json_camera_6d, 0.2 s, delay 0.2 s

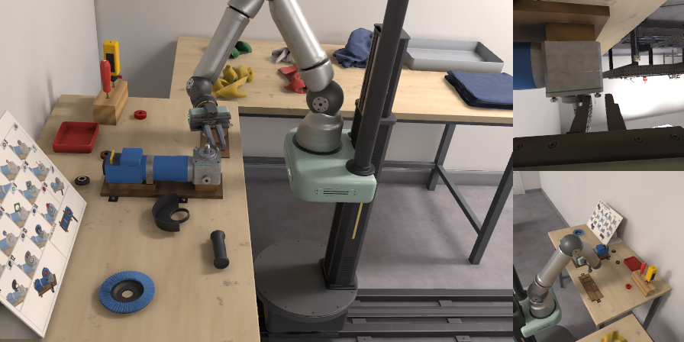R -105 -73 1416, 28 77 -57, 94 -11 32, 18. Camera 847, 8 -83 -55
{"arm": {"position": [-0.105, -0.073, 1.416], "rotation": [-0.186, 0.630, 0.754, 0.941, -0.108, 0.322], "gripper": 0.018}}

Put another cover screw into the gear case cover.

{"arm": {"position": [-0.109, -0.087, 1.422], "rotation": [-0.187, 0.630, 0.754, 0.941, -0.107, 0.322], "gripper": 0.018}}
